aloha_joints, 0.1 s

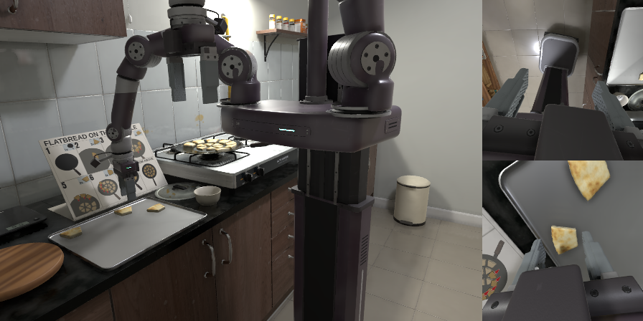R joints 55 54 36 70 -1 20 130, 291 -528 68, -1 0 -100, 8 100 0, 55. L joints -32 5 15 106 0 55 32, 351 5 425, 0 0 -100, 0 -100 0, 94. Torso joints 878. Base. Camera 709 532 464, -64 -72 -26, -74 67 -4
[-0.560, 0.090, 0.255, 1.842, 0.000, 0.954, 0.560, 1.00, 0.968, 0.951, 0.634, 1.220, -0.022, 0.343, 2.269, 0.58, 0.878, 0.000, 0.000, 0.000]

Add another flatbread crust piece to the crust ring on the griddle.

[-0.560, 0.089, 0.255, 1.843, 0.000, 0.954, 0.560, 1.00, 0.944, 0.991, 0.620, 1.182, -0.005, 0.348, 2.277, 0.58, 0.878, 0.000, 0.000, 0.000]
